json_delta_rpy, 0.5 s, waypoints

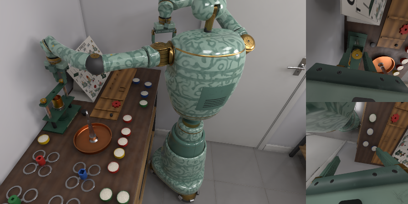R 236 159 374, 0 -1 -100, 0 100 -1, 110. L 209 756 223, -1 1 -100, -50 -86 0, 37. Base. Camera -792 538 892, 71 -23 -67, -28 -96 4

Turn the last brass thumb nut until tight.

{"right": {"position": {"x": 0.1, "y": -0.8, "z": 0.1}, "rotation": {"roll": 0.9, "pitch": 0.0, "yaw": 0.0}}, "left": {"position": {"x": 0.4, "y": 0.1, "z": 0.4}, "rotation": {"roll": 0.2, "pitch": -0.4, "yaw": -44.3}, "grip": 0.15}, "base": {"forward": 0.5, "left": -0.2, "turn_left": 0.0}}
